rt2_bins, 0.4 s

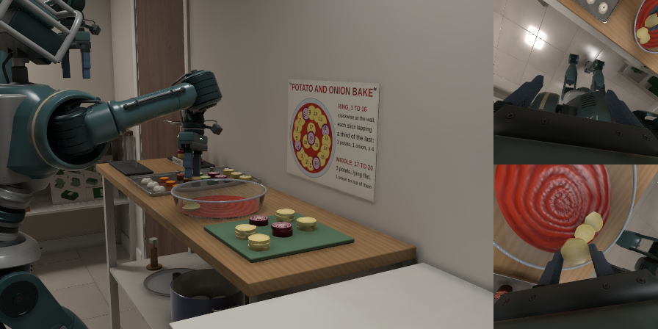R 465 -125 94, -19 -15 -97, -87 -42 24, 47. L 252 142 389, 0 0 -100, 0 -100 0, 110. Base. Camera -504 -1318 420, 70 69 -19, 70 -71 0

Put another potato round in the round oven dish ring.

0 126 126 107 128 128 128 150 128 128 128 128 128 128 0 128 128 128
